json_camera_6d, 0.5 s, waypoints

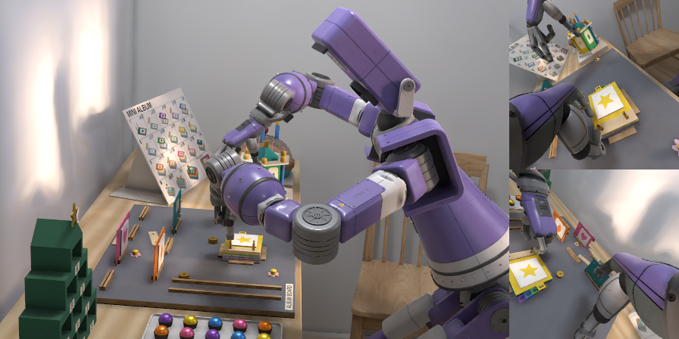R -43 6 2048, -6 96 28, -93 5 -37, 96, tips 15 -12 123, 23 103 125, 6 106 126, -10 40 66. L -59 161 1867, -2 97 25, 5 25 -97, 15, tips 17 -25 107, 18 -68 108, 7 -43 68, -10 -42 60. Base. Camera 763, 6 -96 -28
{"right": {"position": [-0.043, 0.006, 2.048], "rotation": [0.371, 0.280, -0.886, -0.927, 0.055, -0.371], "gripper": 0.096, "thumb": [0.015, -0.012, 0.123], "index": [0.023, 0.103, 0.125], "middle": [0.006, 0.106, 0.126], "ring": [-0.010, 0.040, 0.066]}, "left": {"position": [-0.059, 0.161, 1.867], "rotation": [0.999, 0.004, 0.048, 0.046, 0.248, -0.968], "gripper": 0.015, "thumb": [0.017, -0.025, 0.107], "index": [0.018, -0.068, 0.108], "middle": [0.007, -0.043, 0.068], "ring": [-0.010, -0.042, 0.060]}, "base": [0.000, 0.000, 0.000]}

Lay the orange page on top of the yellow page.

{"right": {"position": [-0.043, 0.005, 2.048], "rotation": [0.371, 0.280, -0.885, -0.927, 0.054, -0.371], "gripper": 0.096, "thumb": [0.015, -0.012, 0.123], "index": [0.023, 0.105, 0.124], "middle": [0.006, 0.106, 0.126], "ring": [-0.010, 0.041, 0.066]}, "left": {"position": [-0.115, 0.140, 1.810], "rotation": [0.820, -0.238, 0.521, 0.571, 0.272, -0.775], "gripper": 0.016, "thumb": [0.018, -0.026, 0.107], "index": [0.018, -0.068, 0.108], "middle": [0.007, -0.044, 0.074], "ring": [-0.010, -0.041, 0.065]}, "base": [0.000, 0.000, 0.000]}
